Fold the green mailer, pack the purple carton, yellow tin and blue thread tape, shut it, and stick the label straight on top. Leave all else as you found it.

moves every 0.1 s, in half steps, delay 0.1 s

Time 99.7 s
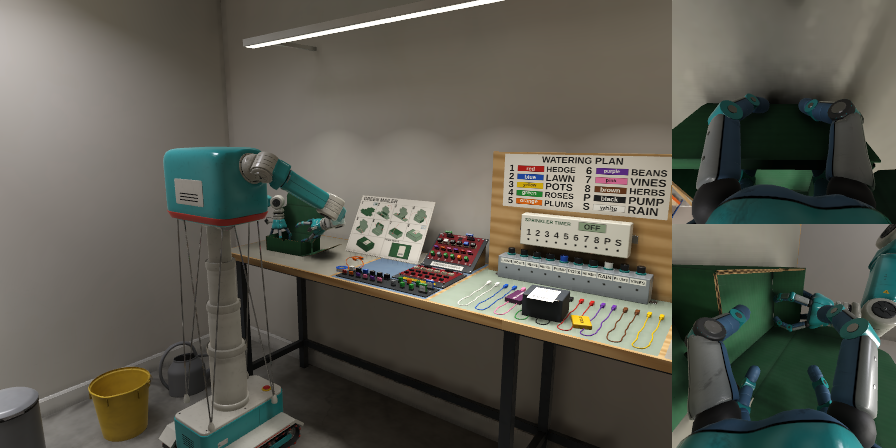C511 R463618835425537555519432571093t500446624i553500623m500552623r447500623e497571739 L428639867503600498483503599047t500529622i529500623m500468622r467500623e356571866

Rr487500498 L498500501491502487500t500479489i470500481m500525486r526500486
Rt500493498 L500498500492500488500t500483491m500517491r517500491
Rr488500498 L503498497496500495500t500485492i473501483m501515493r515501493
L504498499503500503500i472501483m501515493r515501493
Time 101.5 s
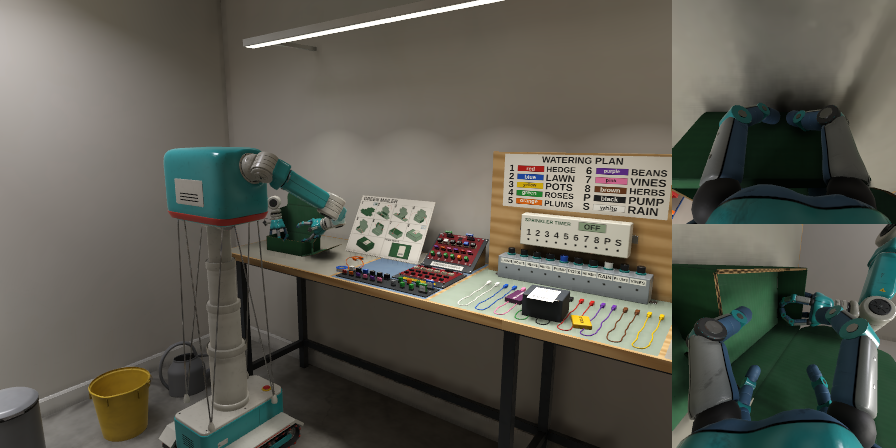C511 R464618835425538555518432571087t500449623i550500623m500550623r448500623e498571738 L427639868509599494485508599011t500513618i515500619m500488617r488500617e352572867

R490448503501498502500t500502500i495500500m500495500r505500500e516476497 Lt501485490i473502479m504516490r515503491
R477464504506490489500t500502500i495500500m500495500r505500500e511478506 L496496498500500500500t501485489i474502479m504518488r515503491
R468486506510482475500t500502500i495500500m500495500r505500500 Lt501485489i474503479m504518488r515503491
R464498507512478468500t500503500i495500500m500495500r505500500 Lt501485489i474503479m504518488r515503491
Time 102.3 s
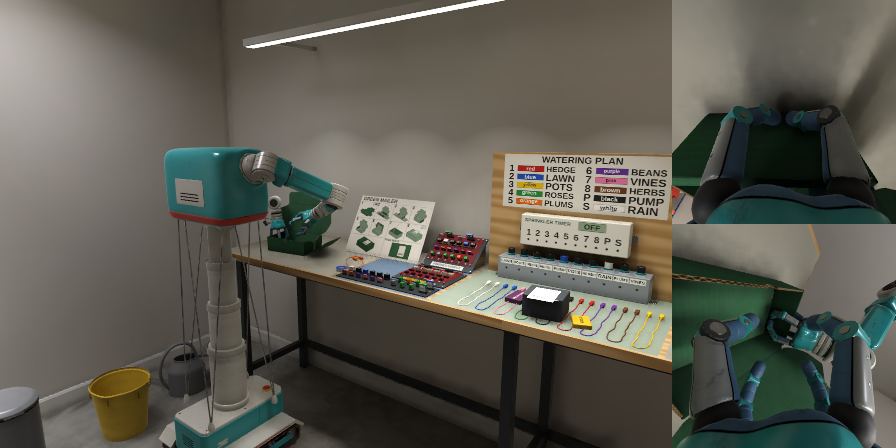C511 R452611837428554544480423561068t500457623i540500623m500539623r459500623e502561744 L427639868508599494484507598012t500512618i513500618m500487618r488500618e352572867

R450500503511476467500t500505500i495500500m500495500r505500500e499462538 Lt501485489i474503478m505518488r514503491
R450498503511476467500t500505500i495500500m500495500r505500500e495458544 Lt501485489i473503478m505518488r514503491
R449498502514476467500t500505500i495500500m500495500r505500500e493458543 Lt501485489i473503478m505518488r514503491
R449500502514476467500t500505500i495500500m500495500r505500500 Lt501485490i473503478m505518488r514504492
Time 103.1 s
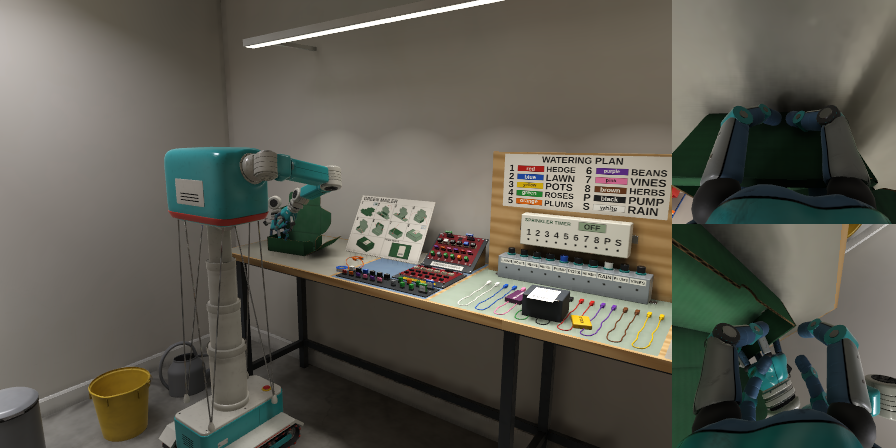C511 R430612839447578534427438529044t500470623i528500623m500527623r471500623e497544763 L427639868508599494484508598012t500512618i513500618m500487618r488500618e352572867

R455502512513476465500t500505500i495500500m500495500r506500500 Lt501485489i473503477m505518488r513504492
R459504514513478465500t500505500i495500500m500495500r506500500 Lt501485489i473503477m506518488r513504492
R463506516514478467500t500505500i495500500m500495500r506500500 Lt501485489i473503477m506518488r513504492
R469506519514476467500t500505500i495500500m500495500r506500500e448476547 Lt501485489i473503477m506518488r513504492
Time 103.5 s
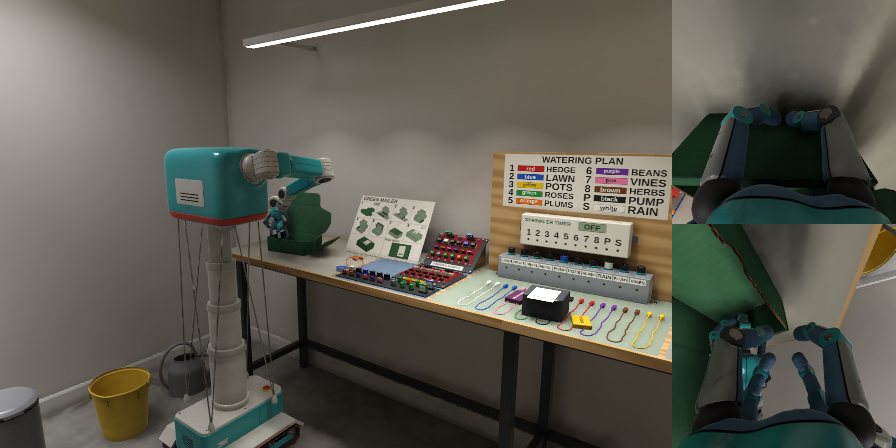C511 R421614842463586535410457508032t500476623i523500623m500522623r477500623e488537774 L427639868508599494484508598012t500512618i513500618m500487618r488500618e352572867

R473508523514476467500t500505500i495500500m500495500r506500500 Lt501485489i473503477m506518488r513504492
R479510528512476468500t500505500i495500500m500495500r506500500 Lt501485490i473503477m506518488r513504493
R485510529514478470500t500505500i495500500m500494500r506500500 Lt501485489i473503477m506518488r512504493
R492510528512480474500t500505500i495500500m500494500r506500500 Lt501485489i473503477m506518488r512504493
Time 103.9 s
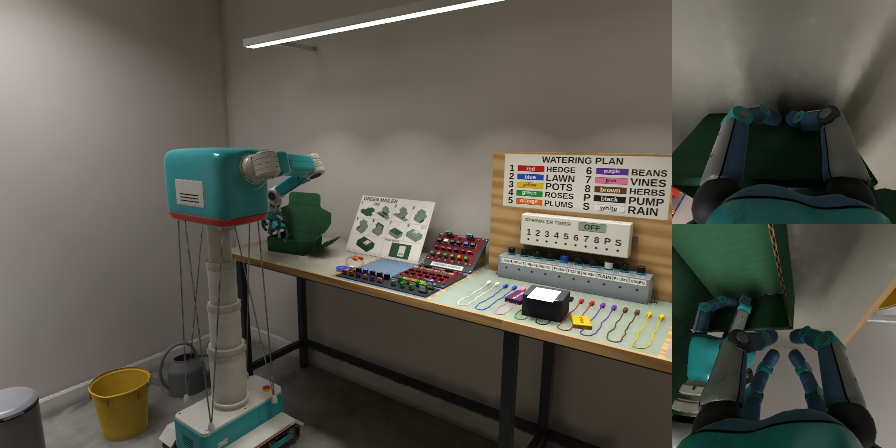C511 R416616848478590538403481488020t500482623i517500623m500516623r484500624e477533784 L427639868508599494484508598012t500512618i513500618m500487618r488500618e352572867

R497510527510484478500t500505500i494500500m500494500r506500500 Lt501485489i473503477m506518488r512504493
R500504516505492485500t500505500i494500500m500495500r505500500 Lt501485489i473503477m506518488r512504493
Rt500505500r504500499 Lt501485489i473503477m506518488r512504493
R499498498t500505498i492500496m500492496r509500496 Lt501485489i473503477m506518488r512504493
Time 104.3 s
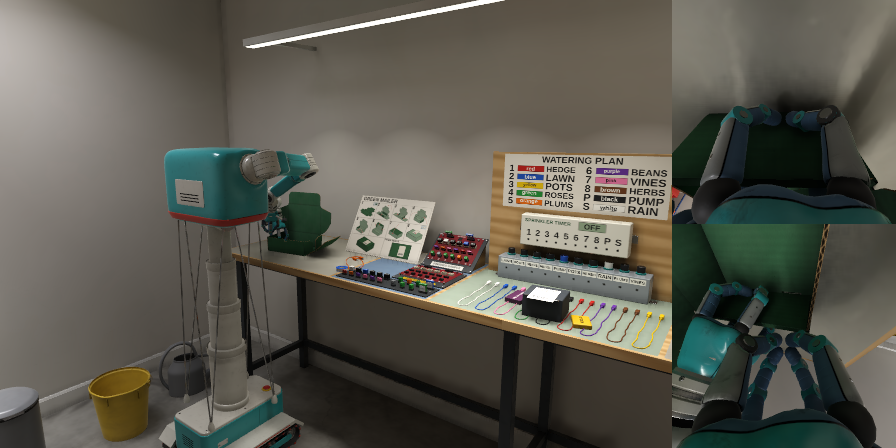C511 R416618853486590542403496478008t500489623i511500624m500510624r490500624e470533788 L427639868508599494484508598012t500512618i513500618m500487618r488500618e352572867

Rt500513492i480500487m500479487r521500487 Lt501485489i473503477m507518488r512505493
R499498498501498502500t500501500i499500500m500499500r499500500 Lt501484489i473503477m507517488r512505493
R498506504501494502500i502500502m500501501r498500501 Lt501484489i473504477m507517488r511505494
R499518511500492500500 Lt501484489i472504476m507517488r511505493
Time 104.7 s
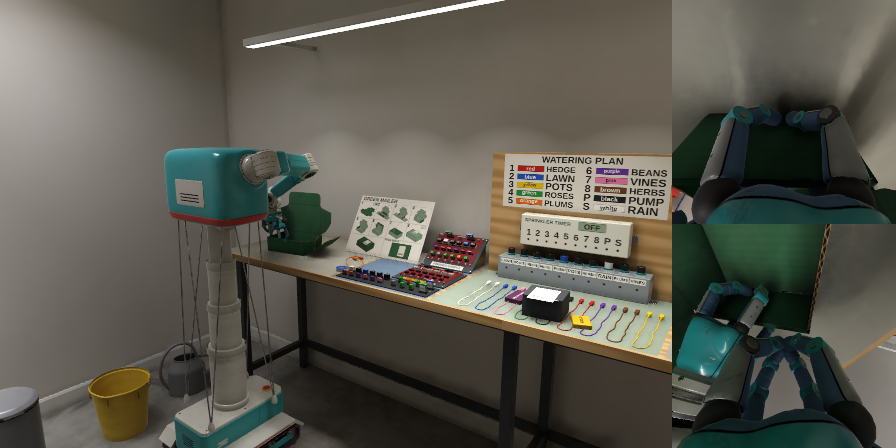C511 R416619853485590542403495477003t500491623i508500622m500508623r493500623e470533788 L427639868508599494484508598012t500512618i513500618m500487618r488500618e352572867

R501522507 Lt501484489i472504476m507517488r511505493
R506522498500498500500 L499500498t501484489i473504477m507517488r511505494
R509524489 Lt501484489i472504475m507517488r511505494
R514530485 L499500498500500500500t501484489i472504476m507517488r511505494
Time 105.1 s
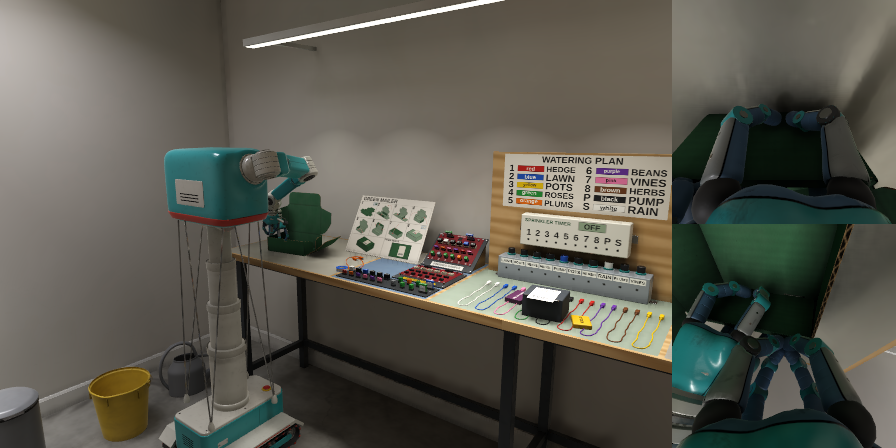C511 R416622855483589542404495473004t500492623i506500622m500509624r491500624e469536788 L427640868508599494484507598012t500512618i513500618m500487618r488500618e352572867

R517536480i504500502m500499499 L499500498t501484489i471504475m507517488r511505494
R520542477t500499501 L499500498t501484489i472504476m507517488r511505494
R520544477t500498502i507500504 Lt501484489i472504475m507518488r511505494
R503498500500500500500t500497502i508500504 L503498500t501484489i472504476m507518488r511505494
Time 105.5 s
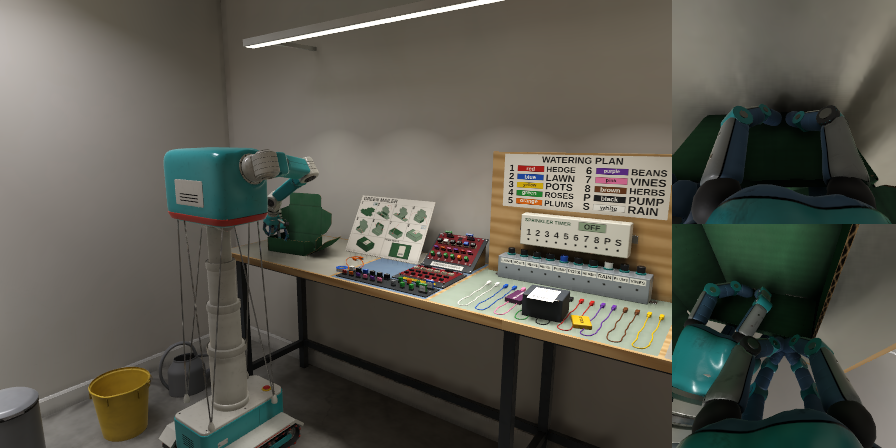C511 R417623854482588544404495472003t500493621i504500621m500510624r491500624e471537787 L428640868509599494484507598012t500512618i513500618m500487618r488500618e353573867

R503498500t500496503i509500505 L501498502t501484489i472504476m507518488r511505494
Rt500498501i505500503 Lt502484489i472504475m508518488r511505494
Ri504500502 Lt502485489i472504476m508518488r511505494
Rt500500499 Lt502485489i472504475m508518488r511505494
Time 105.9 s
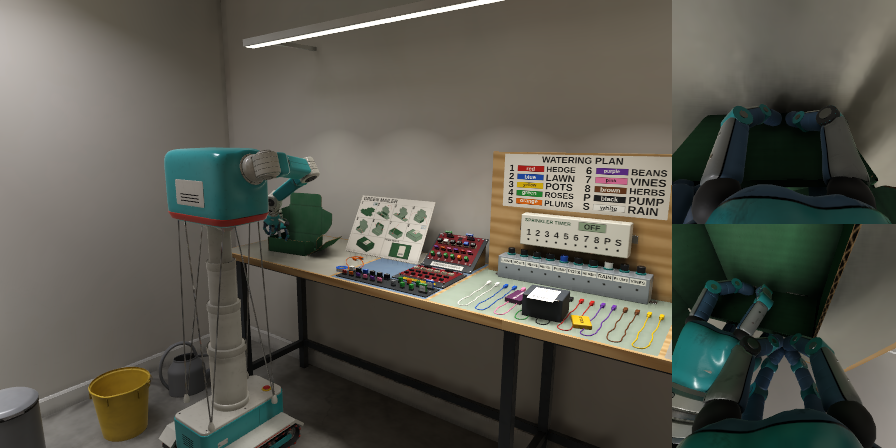C511 R417622855482588544404495472006t500490624i507500622m500510624r491500624e471537787 L428640868508599494484508598012t500512618i513500618m500487618r488500618e353573867

Rt500501499 Lt502484489i471504475m508518488r510505494
R500498497t500501500 Lt502484489i472504475m508518488r510505494
R500492497t500502500i505500503 Lt502484489i472504475m508518488r510505495
R501492489496500498500t500501500i505500503 Lt502484489i471504475m508518488r510505495
R500498479493500498500 Lt502484489i472504476m508518488r510505495
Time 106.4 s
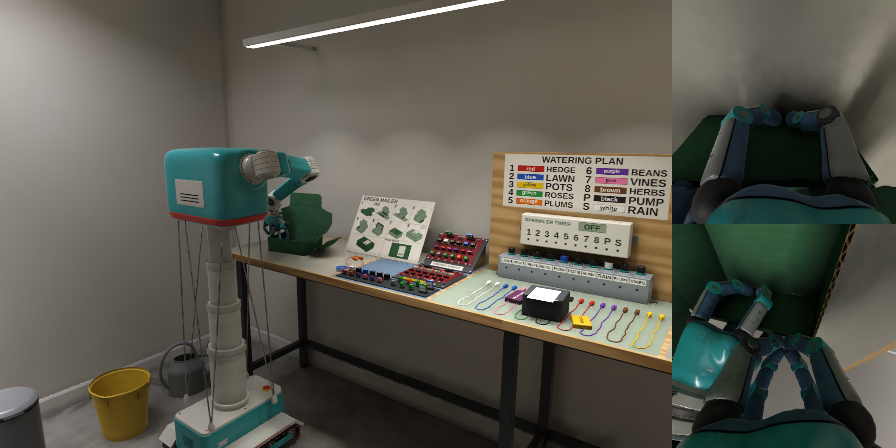C511 R417622854482588544404495472005t500491623i508500623m500510623r491500624e471537787 L428640868508599494484508598012t500512618i513500618m500487618r488500618e353573867

R500508479495500497500 L499500498t502484489i472504476m508518488r510505495
R504514486 Lt502484489i472504475m508518488r510505495
R506520489 L499502498t502484489i472504476m508518488r510505495
R509522489i509500504 L499504498t502484489i472504476m508518488r510505495
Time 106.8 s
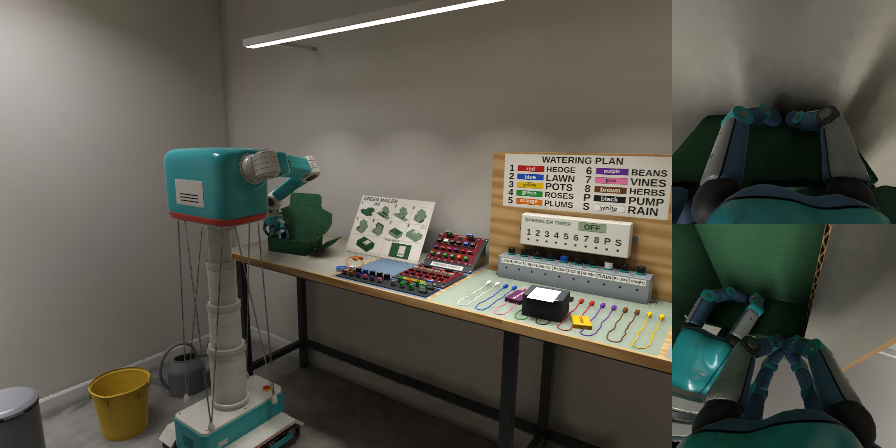C511 R417623851484590541404495472006t500491623i504500621m500510624r491500624e472536786 L428640868508599494484507598012t500512618i513500618m500487618r488500618e353573867

R512528487i510500505 L499506498t502484489i473504478m508518488r510505495
R514534485i512500506m500498500 L499508498t502484489i474504479m508518488r510505495
R514534485i513500506 Lt502484489i474504479m508518488r510506495
R514534485i514500507 Lt502484489i474504479m509518488r510506495
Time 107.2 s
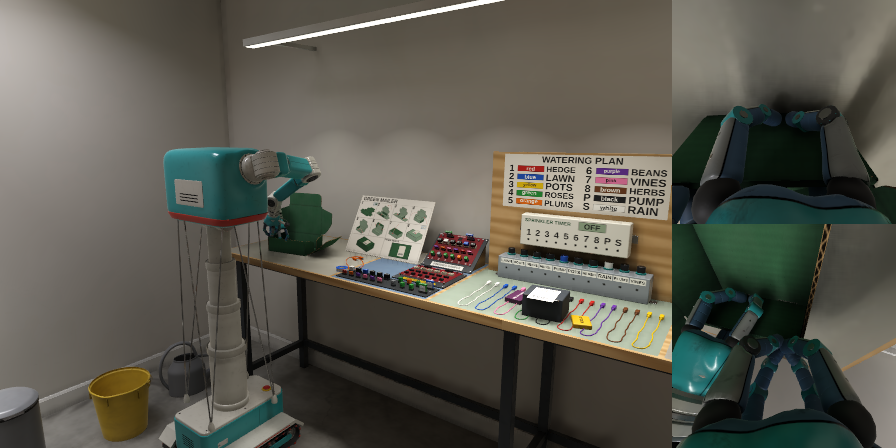C511 R418623851482588543404494472006t500490624i503500620m500510623r491500624e473537785 L428640868509599494484507598012t500512618i513500617m500487618r488500618e353573867

Ri515500507m500497501 Lt502484489i474504479m509518488r510506495
Ri517500507 Lt502484489i474504479m509518488r510506495
Ri518500507 Lt502488492i477505483m509516489r508506496
Ri519500507m500496500 Lt502494496i484505489m509508495r500506500
Ri519500508 L499510498t501498499i490505494m507502499r495506502
Ri520500509 Lt501502501i495504498m506498501r492505503
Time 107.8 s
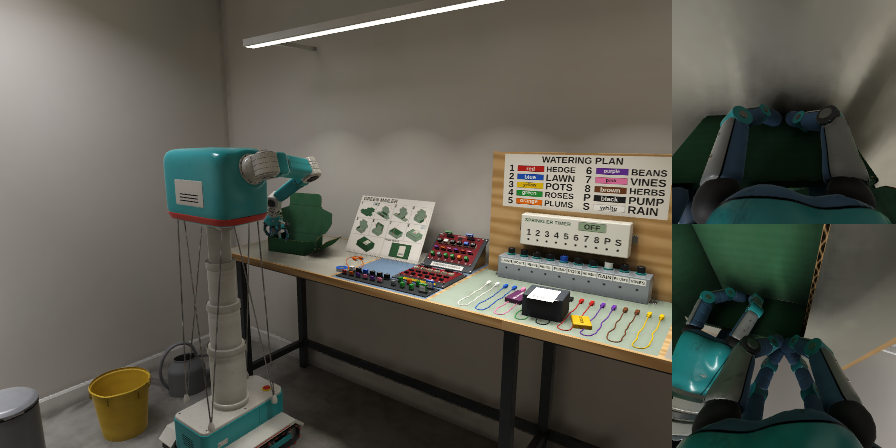C511 R418623851482588543404494472006t500490624i504500621m500510623r491500624e474537785 L428640868509599494484507598013t500512618i513500617m500486618r487500618e353573867

Ri521500509 L499508498t501503502i499503501m504496502r493504503
Ri522500508 Lt500505502i503504502m503496502r500500499
Ri523500508m500495499 Li506500503m500499501r501500499
Ri524500508 Lt500501501i504500503m500501501r502500500
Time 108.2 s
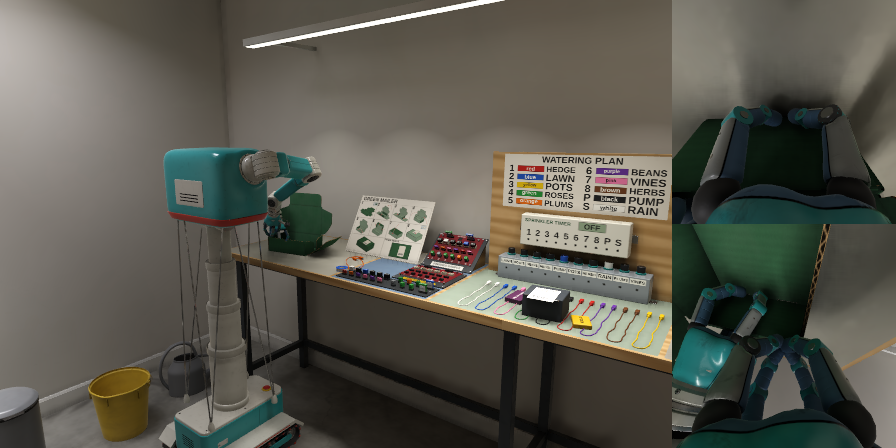C511 R418623851482588543404494472006t500490624i504500621m500509624r491500624e474537785 L427642868508599494484507598021t500516620i513500618m500482620r481500620e353573866

Ri525500509
Lr500500501
Ri526500510
Ri527500510m500494499
Ri528500510 L503496500t500500501
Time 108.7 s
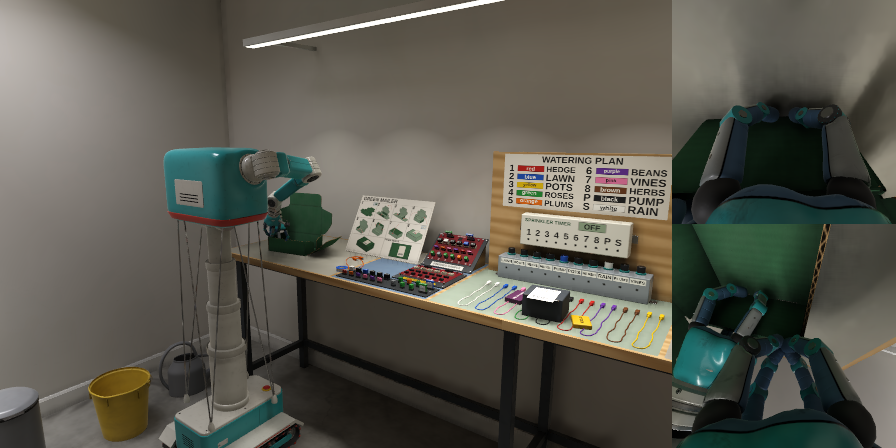C511 R418623851482588543404494472006t500490624i504500621m500509624r491500624e474537785 L427642868509599494484507598021t500516621i516500621m500482621r482500621e353573866

Ri529500509m500494498
Ri530500509
Ri531500509 Lt500499500r501500500
Ri532500509 Lm500501500
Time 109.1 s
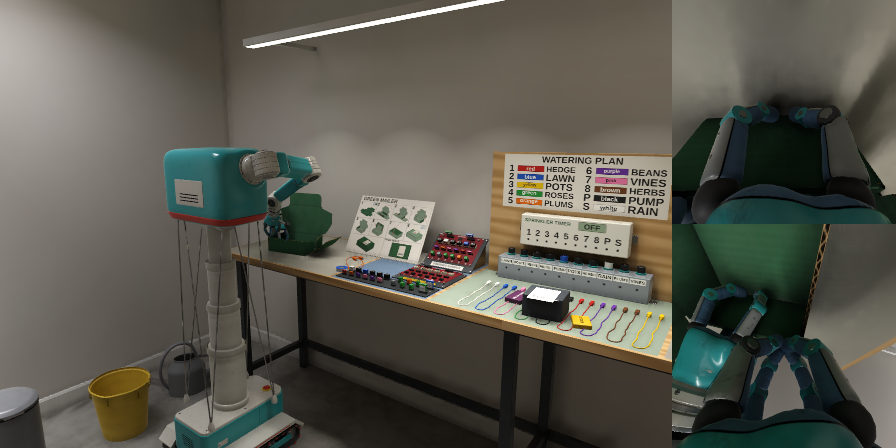C511 R418623851482588543404494472006t500490624i504500621m500509624r491500624e474537785 L428641868509599494484507598021t500516622i516500621m500482621r482500621e353573866

Ri533500509m500493497
Ri534500509
R503498500500500500500
Ri535500509
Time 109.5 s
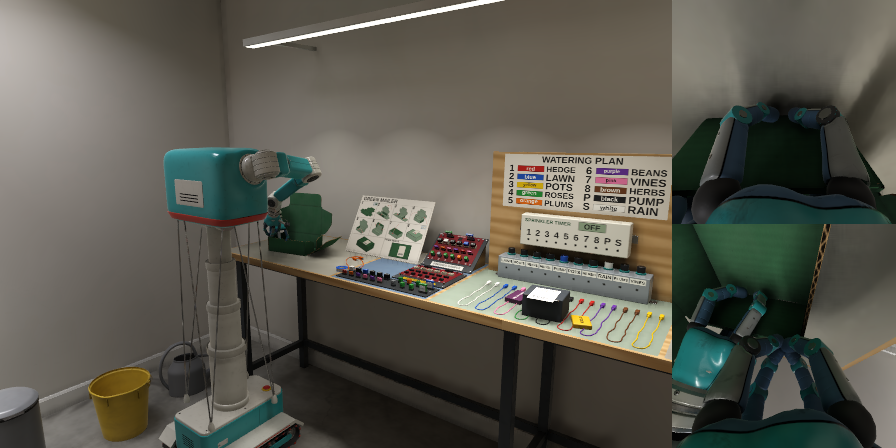C511 R418623851482588543404494472006t500490624i505500621m500509624r491500624e474537785 L428641868509599494484507598020t500516622i516500621m500482621r483500621e353573866

R498504501i533500509m500497499 Li499500501
Rm500501500
Ri528500507m500502500
Rm500502500 Lt500499500
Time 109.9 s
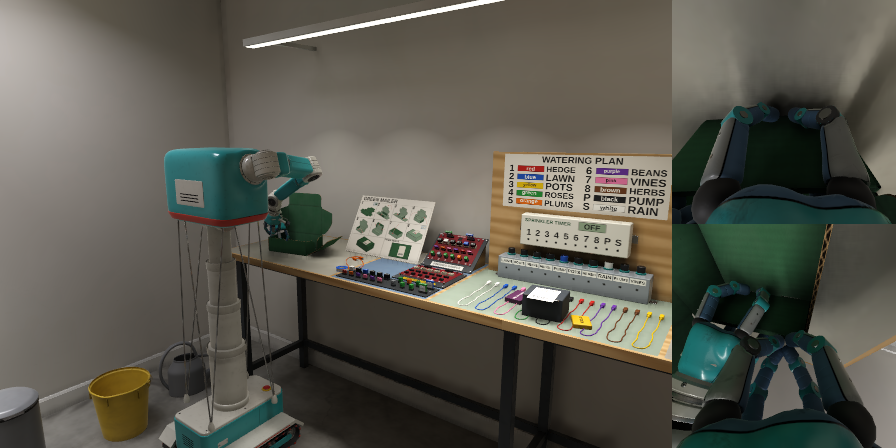C511 R418621851481588544404494472002t500491623i511500624m500506623r491500624e474536785 L428641868509599494484507598020t500516622i516500621m500482621r483500621e353573866

R503524492496500498500i527500506 Lm500502500
R508546485493500495500i526500506 L500500500r501500500
R508550485493500495500 Li499500500
hold
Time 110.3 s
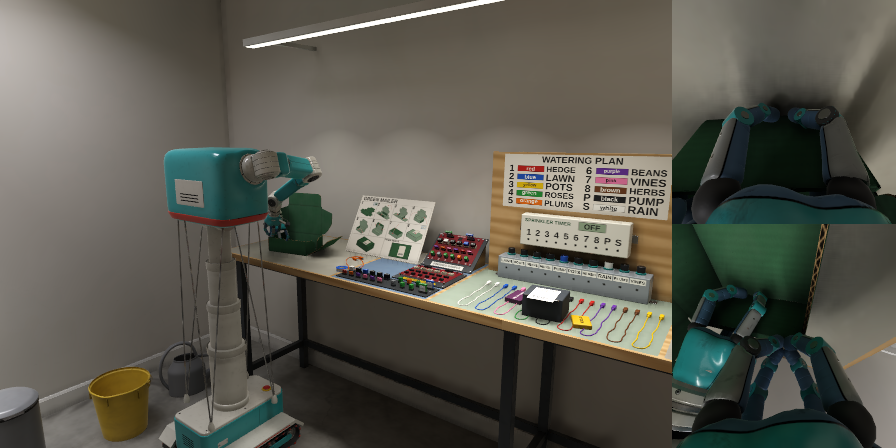C511 R418623850482589543404494471005t500491623i507500621m500509623r491500624e474537785 L428641868509599494484507598019t500515622i516500622m500483622r483500621e353573866

R509542489i531500510 L501502502t500498499r501500500
Rm500498500
hold
Lt500499500m500502499
hold
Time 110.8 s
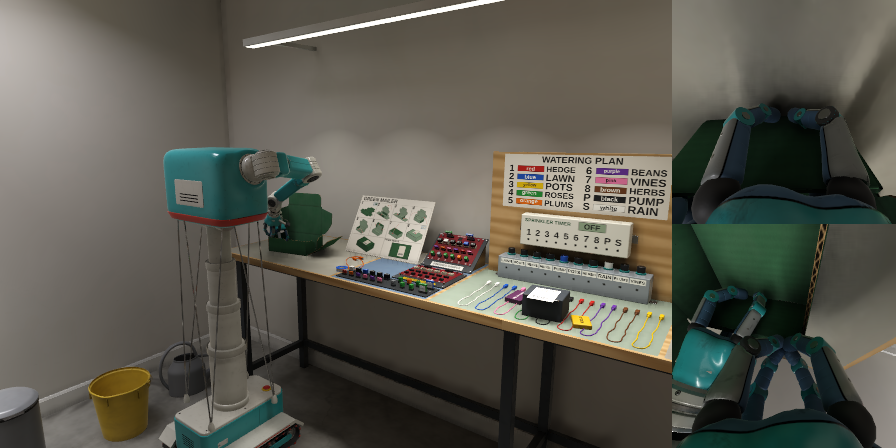C511 R418623850482589543404494471005t500491623i506500621m500509623r491500624e474537785 L428642868509599494484507598018t500515622i515500622m500484621r484500621e353573866

Ri530500510m500497500
Lt500498500i499500500
hold
Rm500497500 Lr501500500
L501502502t500498499
Rm500496500
Ri529500510 L503500503t500499500m500501500r499500500
R509542489493500495500 Lt500501500i501500500m500499500
R508536491493498495500 L501498504t500503500i503500500m500497500r497500500
R503528492493496495500 L502496506t500504500i504500500m500496500r496500500
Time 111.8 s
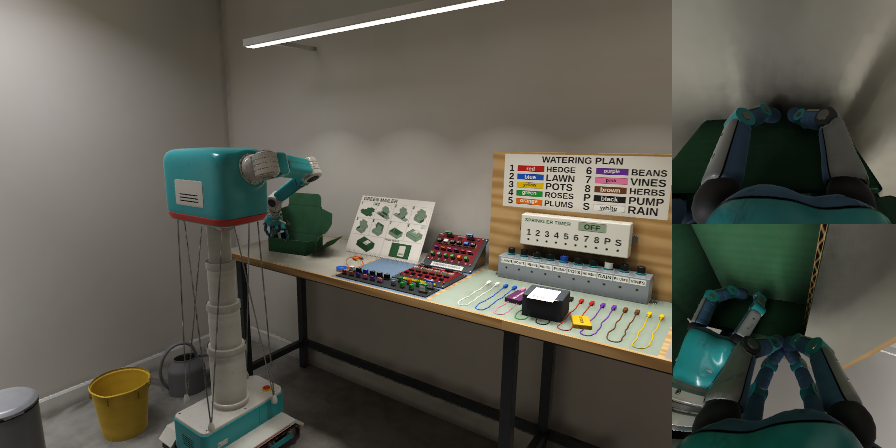C511 R418623850481589542405494471005t500491623i506500622m500509624r491500624e474537785 L428642868509599494484507598019t500515622i514500622m500483622r484500621e353573866

R498514494m500496499 L504494505501498502500t500506500i506500500m500495500r494500500
R489502494i530500509 L503490503504496505500t500514501i514500501m500486501r485500502
R488490486m500496498 L501482502504492507500t500515501i516500501m500486501r485500502
R492480475499498498500m500499499 L500472500505490509500i513500501
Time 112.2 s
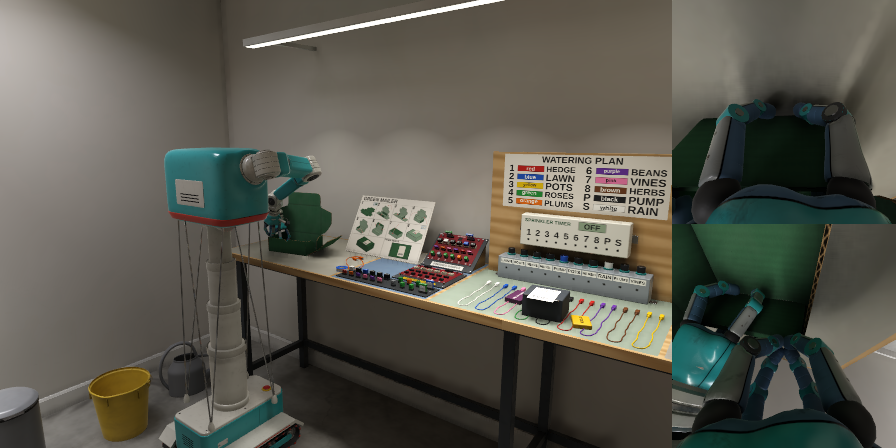C511 R417622850482590540405495470004t500491623i509500624m500508624r491500624e473536786 L428640869506600496482505598039t500526623i524500622m500473622r474500622e354573866

R501474465 L500454497507492508500t500506500
R511468461i509500502m500501500 L500440497507492508500
R521466460i500500499 L497428497r497500500
R525470465i482500495e533470480 L493430492r499500500
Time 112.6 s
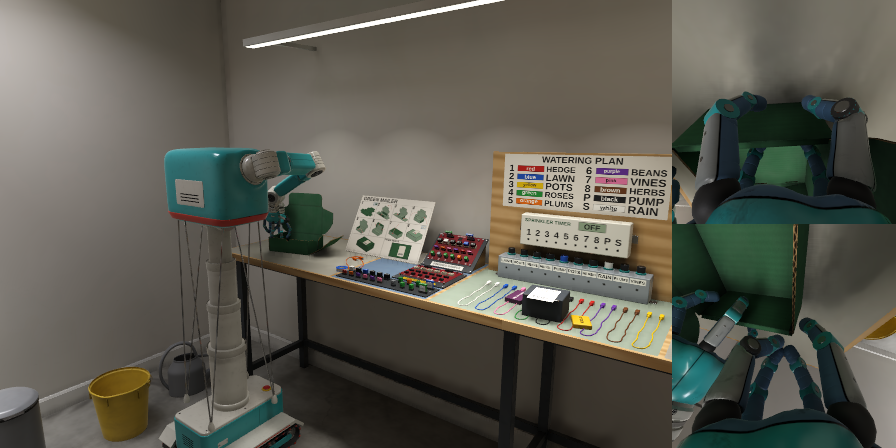C511 R419616843482590540405495469004t500491623i532500631m500508624r491500624e478531784 L428630869501600500475500597055t500535623i534500623m500466623r466500623e356568868

R516482478i479500493m500500499 L495456494i501500500
Ri483500494
hold
R499498498
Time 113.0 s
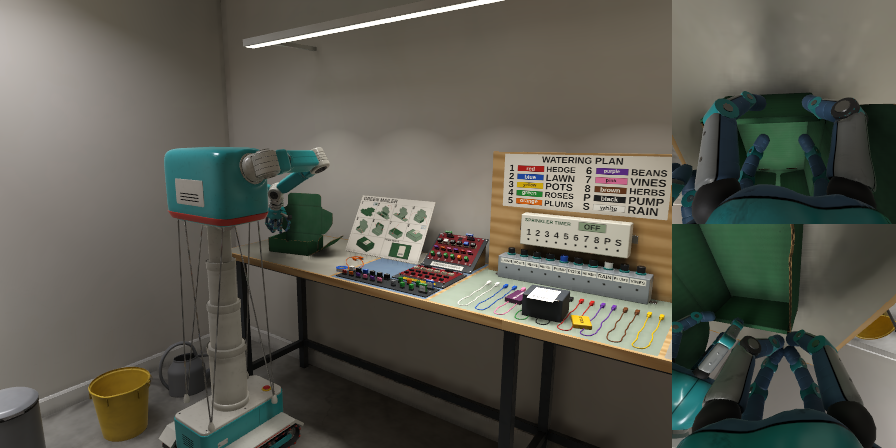C511 R422613839482590540405495469004t500491623i511500624m500509623r491500624e482527781 L428622868501600500475500597056t500535623i534500623m500466623r465500623e355565871

Ri498500499
hold
hold
R499498498 L499496498
L497496497
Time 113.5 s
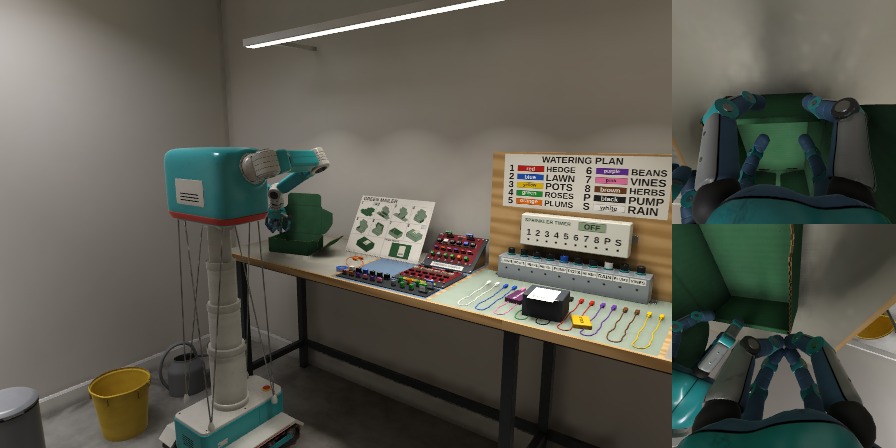C511 R422613839482590540405495469004t500491623i509500623m500509623r491500624e482527781 L428622868501600500475500597056t500535623i534500623m500466623r465500623e355565871

R497498497
hold
hold
R506496495t500499500i500500499m500501500r499500500 L499496496501496502500
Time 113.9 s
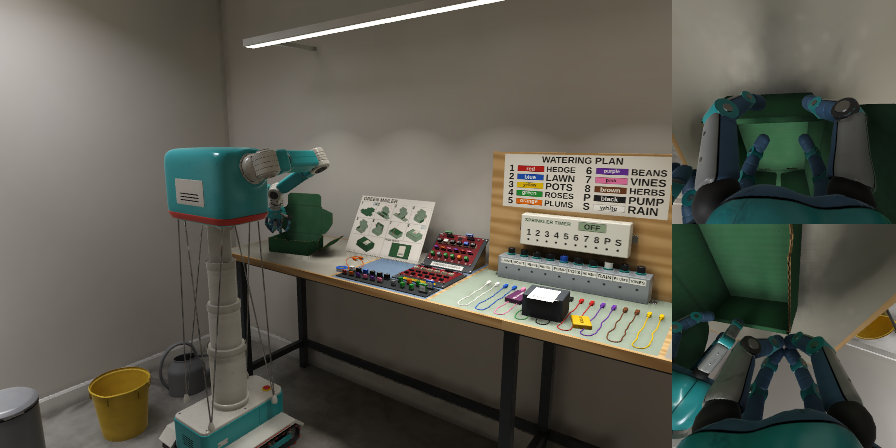C511 R422613839482590540405495469004t500491623i509500623m500509623r491500624e482527781 L428622868501600500475500597056t500535623i534500623m500466623r465500623e355565871

R544492478497500503500t500491500i509500500m500509500r491500500 L497488481500474503500
R588488458495500504500t500485500i517500500m500517500r483500500 L495482467498450501500
R607486450495500504500t500477500i524500500m500524500r476500499 L490482461500440500500
R607488450495500504500t500475500i527500500m500527500r473500500 L483486462500438500500
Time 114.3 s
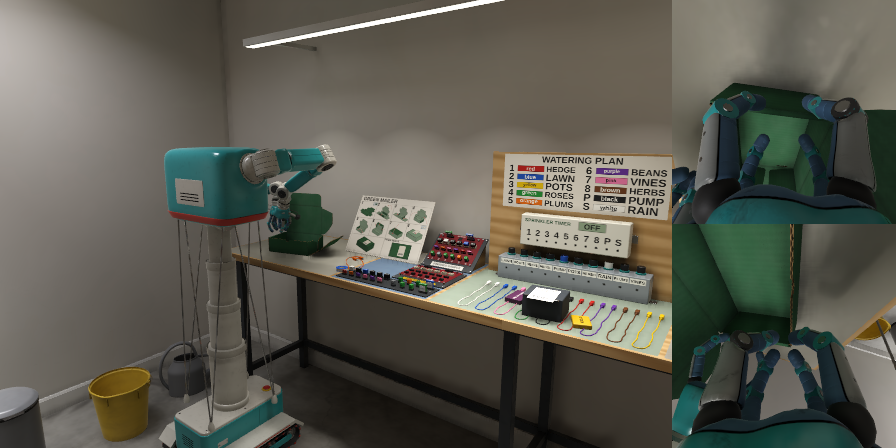C511 R435612833481591538405493469026t500480623i519500623m500519623r481500624e490524775 L427620863500600500451500587056t500535623i534500623m500466623r465500623e355566870

R604492452494500505500t500477500i524500500m500524500r476500500 L480494470500436500500
R604494452494500505500e546466428 L482502476498442501500
R610496453494500505500i508500500 L491502484498464501500
R608498454494500505500
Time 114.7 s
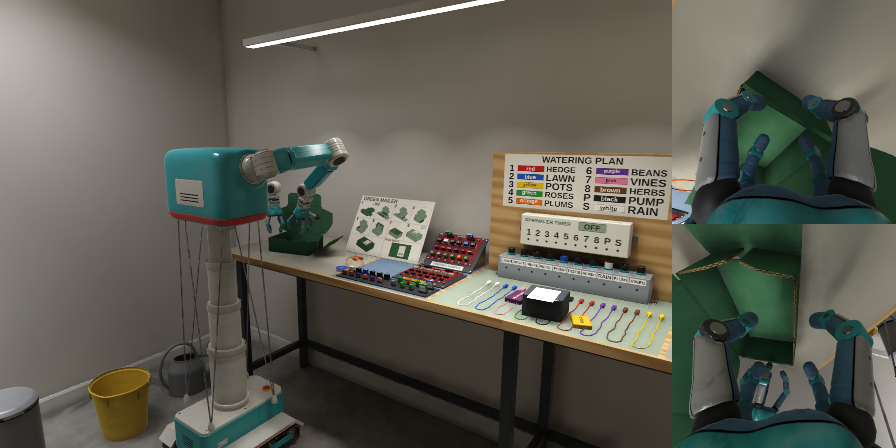C511 R459611823478591534406488469077t500454624i545500623m500545623r455500624e502517758 L423620857500600500419500559056t500535623i534500623m500466623r465500623e353571868

R608502457495500504500
R608508457493500504500 L499498498500500500500
R609516461491500505500
R607524468491498505500e515540456
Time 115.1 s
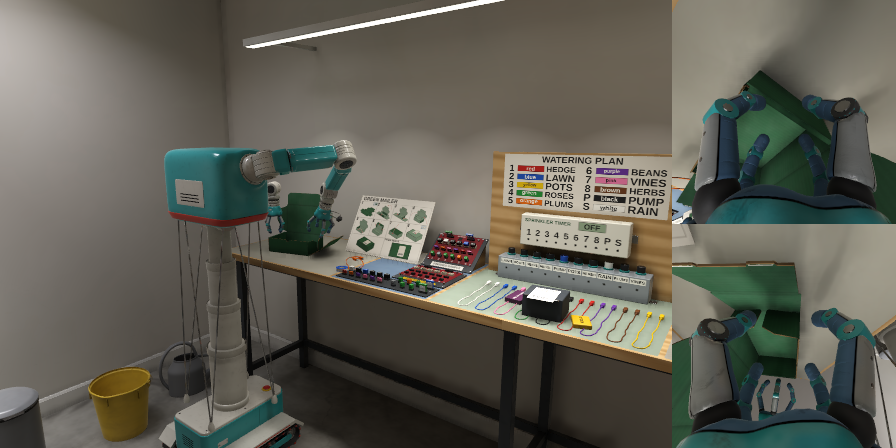C511 R484612813475592529406483471080t500453623i546500623m500547623r454500623e511519741 L424620857500600500417500557056t500535623i534500623m500466623r465500623e353572867

R604538477491498505500e506552482
R597552487490498506500e497562503
R571558500490500506500
R544554512493500504500
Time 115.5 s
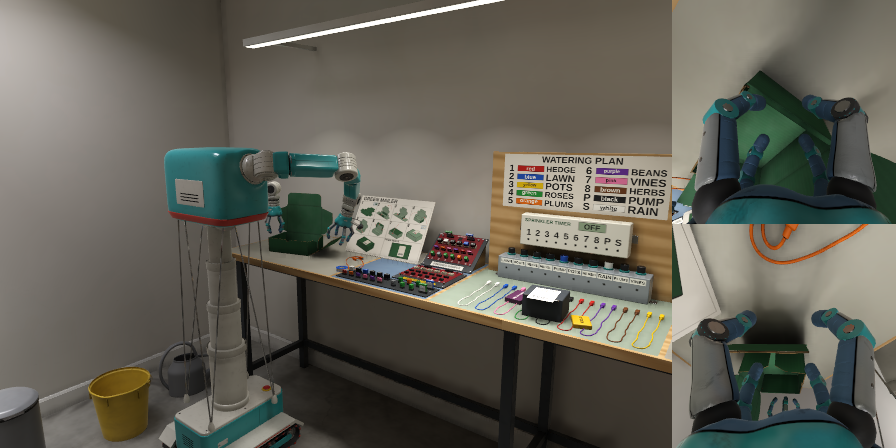C511 R506622809469593522407476472080t500453623i546500623m500547623r454500623e512531736 L424620857499600500418500557056t500535623i534500623m500466623r465500623e352572867

R519534510496500501500
hold
hold
R499496498500500500500
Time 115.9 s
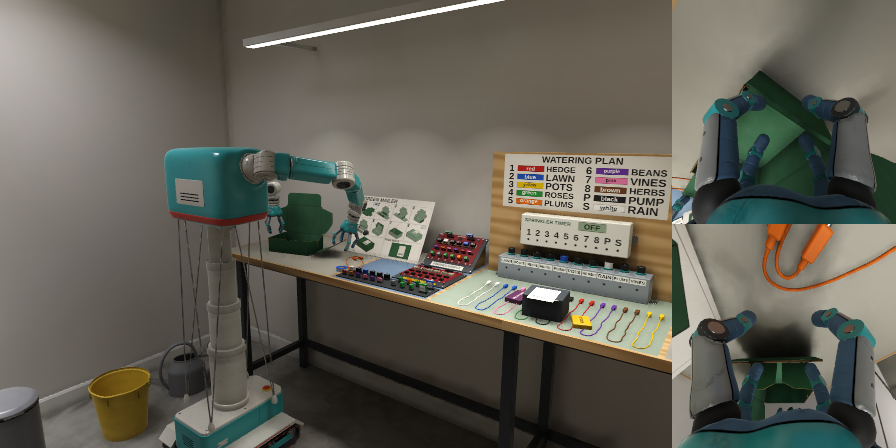C511 R510629811468593519408473473080t500453623i546500623m500547623r454500623e510539741 L424620857499600500418500557056t500535623i534500623m500466623r465500623e352572867

hold
R499498498
L499500496
L500512484500494500500
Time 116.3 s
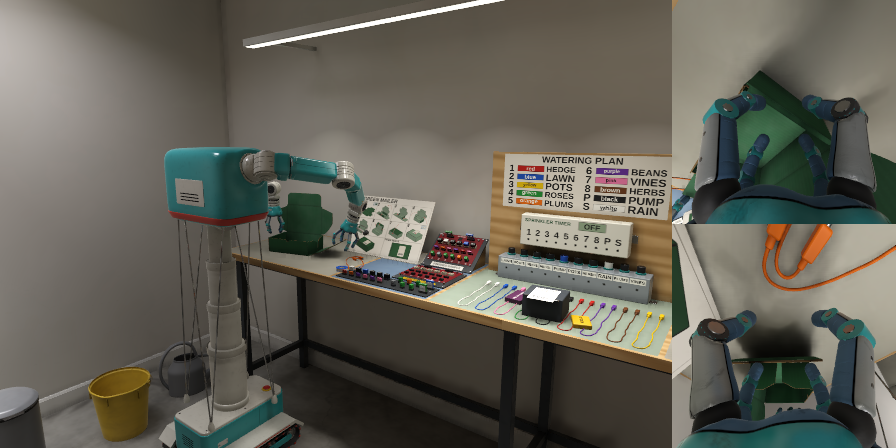C511 R510629811467593519408473473080t500453623i546500623m500547623r454500623e510539741 L424620857499600500418500557056t500535623i534500623m500466623r465500623e352572867

L499526474500488500500
L500528482500490500500
L499522493
L499520498
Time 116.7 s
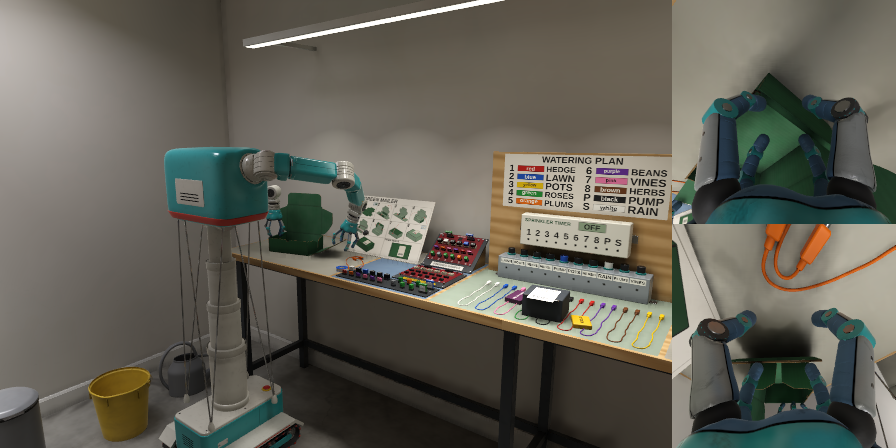C511 R510629810467593519408473473080t500453623i546500623m500547623r454500623e510539741 L424624853499600499414500552056t500535623i534500621m500466623r465500623e353574865

L500520500i502500502
L500520500i503500504
Li503500505
hold
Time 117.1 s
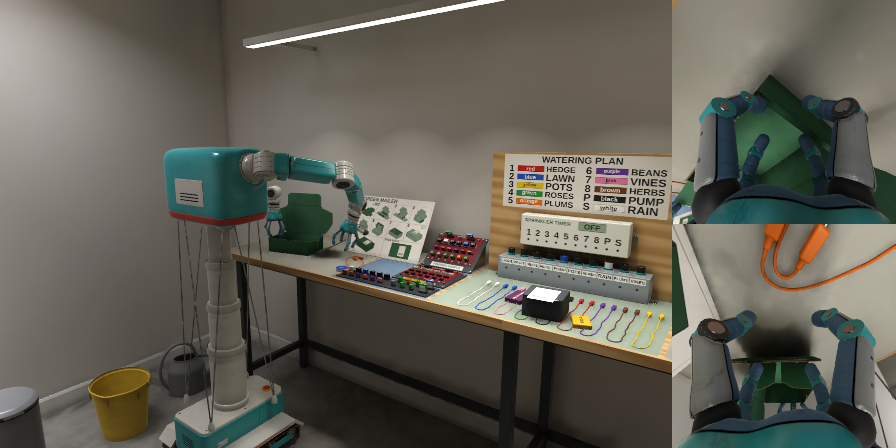C511 R509628810468593519408473473080t500453623i546500623m500547623r454500623e510539741 L424625853499600498415500552056t500535623i533500620m500466623r465500623e353575865

L498518501504498499500i504500506
Li505500506
Li506500506
R504500502 Li507500506
R513506500
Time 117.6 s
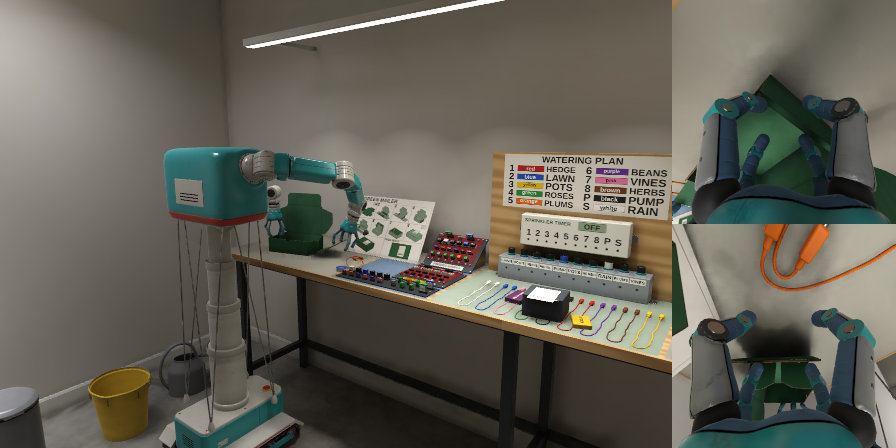C511 R509628810468593519408473473080t500453623i546500623m500547623r454500623e510539741 L424624853498600498414499552056t500535623i532500621m500466623r465500623e353574865

R523512499500498500500 Li508500506
R522522510500494500500
R511526522500490500500 Li509500505
R490514522500492500500
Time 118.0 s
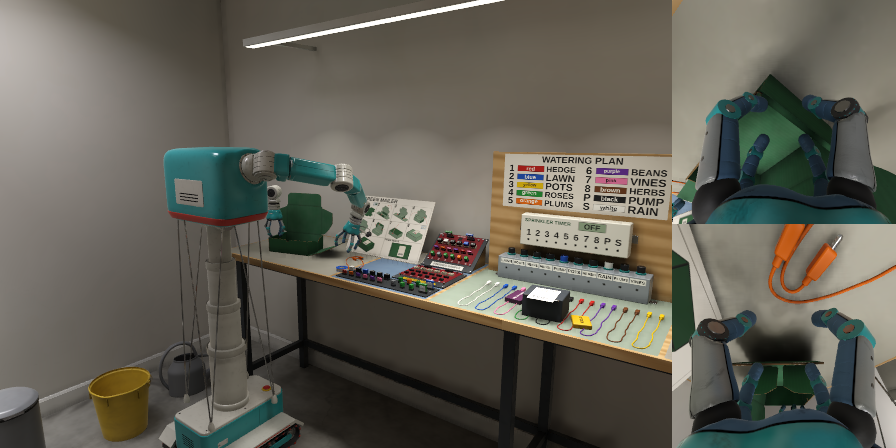C511 R513631811467593518408473471080t500453623i546500623m500547623r454500623e508543743 L424624853498600498414499552056t500535623i532500623m500466623r465500623e354574865

R474492519 Li511500504
R464462520500498497500e510460505
R461440523499500496500 Li511500504
R454434526497500497500 L499524498
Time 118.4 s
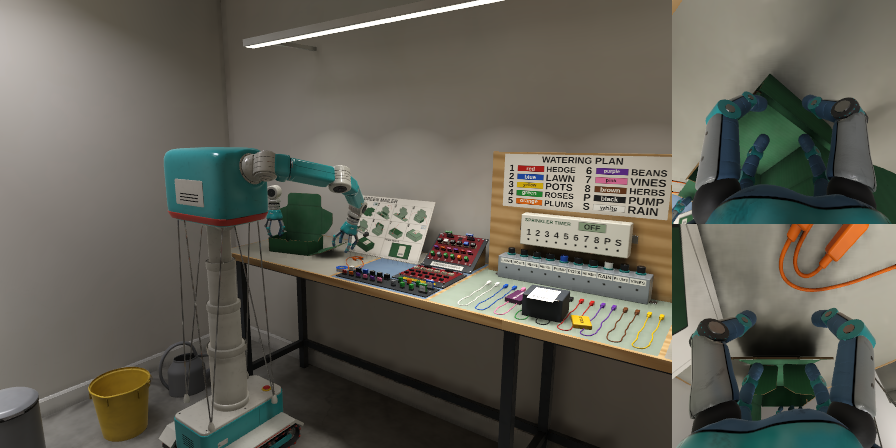C511 R508630815467593517409474467080t500453623i546500623m500547623r454500623e507542747 L424624853498600498414499552056t500535623i533500623m500466623r465500623e354574865

R447440527497500497500 Li512500504
R444456530497500497500
R441470532497500497500e488468532 Li512500504
R439476534497500497500e483468538 Li513500504
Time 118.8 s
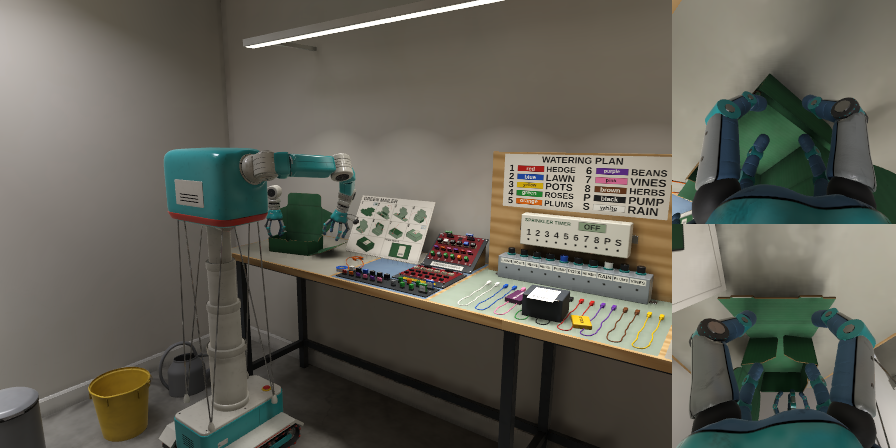C511 R497618821470594516408476468080t500453623i546500623m500547623r454500623e508532749 L424624853498600498414499552056t500535623i533500623m500466623r465500623e354575865

R438476535497500497500e480474541
R433490536496500495500
R428506539496500493500 Li513500504
R432522535495500491500
